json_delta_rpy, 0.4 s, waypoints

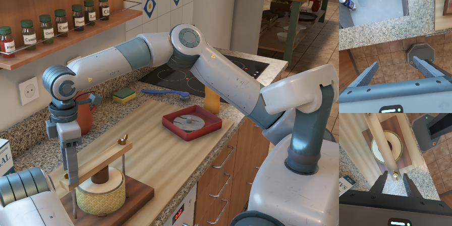R 603 114 1117, 0 0 -100, -82 58 0, 56. L 328 475 1152, 0 0 -100, 0 -100 0, 128. Base. Camera -48 758 1779, 43 -77 -48, -87 -50 2

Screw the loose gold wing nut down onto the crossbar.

{"right": {"position": {"x": -11.4, "y": -2.5, "z": 50.1}, "rotation": {"roll": -0.1, "pitch": 0.1, "yaw": 0.0}, "grip": 0.70}, "left": {"position": {"x": 0.2, "y": 0.0, "z": -0.1}, "rotation": {"roll": 0.0, "pitch": -0.1, "yaw": 0.0}}, "base": {"forward": 0.0, "left": 0.1, "turn_left": 0.0}}
